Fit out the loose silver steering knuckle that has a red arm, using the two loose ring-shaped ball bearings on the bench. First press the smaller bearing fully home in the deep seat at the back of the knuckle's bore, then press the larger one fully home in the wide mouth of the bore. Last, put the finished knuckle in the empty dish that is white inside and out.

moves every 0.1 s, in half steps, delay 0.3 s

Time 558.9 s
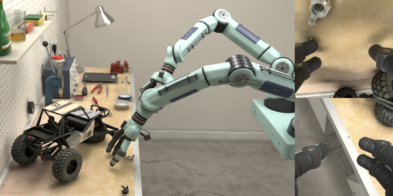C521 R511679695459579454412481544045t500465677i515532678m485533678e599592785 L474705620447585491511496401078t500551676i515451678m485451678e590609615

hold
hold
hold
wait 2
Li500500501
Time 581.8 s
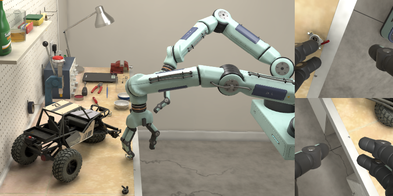C521 R511679695459579454412481544045t500465677i515532678m485533678e599592785 L502702630508600502588492546078t500551677i515451678m485451678e584623628

hold
L500502500
L500506500
L500510500
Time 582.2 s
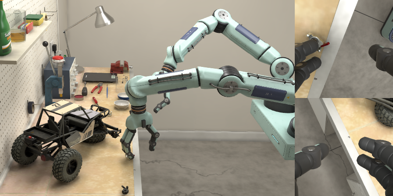C521 R511679695459579454412481544045t500465677i515532678m485533678e599592785 L501703630508600502588492546078t500551677i515451678m485451678e584623628

L500514500
L503514500i500499500
hold
Li500498501
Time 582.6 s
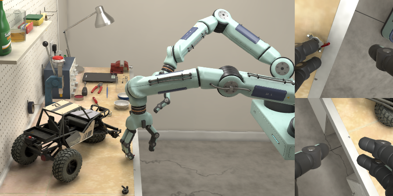C521 R511679695459579454412481544045t500465677i515532678m485533678e599592785 L501704629507600502588493546077t500551677i515452678m485451678e584623628

L504512502
hold
L506514501
hold
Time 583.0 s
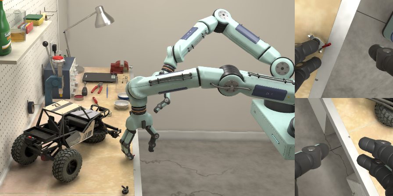C521 R511679695459579454412481544045t500465677i515532678m485533678e599592785 L501704629507600501588493546078t500551677i515451677m485451678e584623628

hold
L506510501
L506504501
L506500501
